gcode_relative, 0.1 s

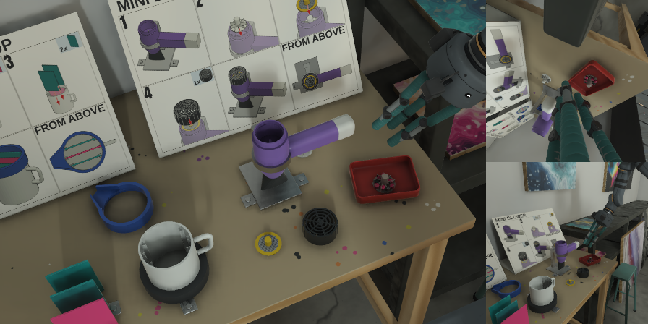R 525 -53 99, 28 51 -81, -40 -71 -58, 28. Camera -67 371 938, 60 -16 -79, -38 -92 -9

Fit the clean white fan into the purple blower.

G91 G1 X14.0 Y2.0 Z5.2 A-1.9 B1.7 C-4.3 S27.8
